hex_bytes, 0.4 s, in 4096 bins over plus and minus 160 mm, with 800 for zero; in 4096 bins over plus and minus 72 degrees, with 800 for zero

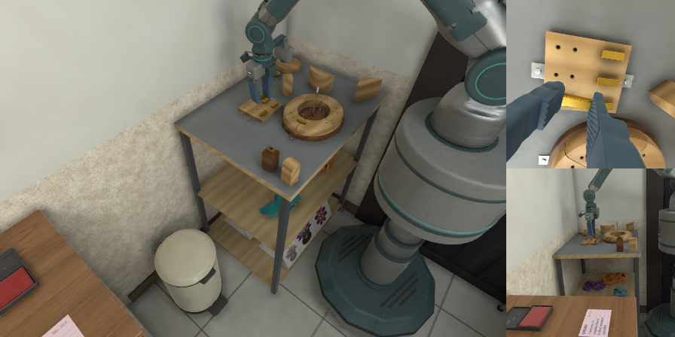R 42 633 921, 8 99 9, 74 -12 66, 32. Base. Camera 705, 0 75 67, 100 0 0

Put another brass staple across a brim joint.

50BBF4801808792B84BE6800800800
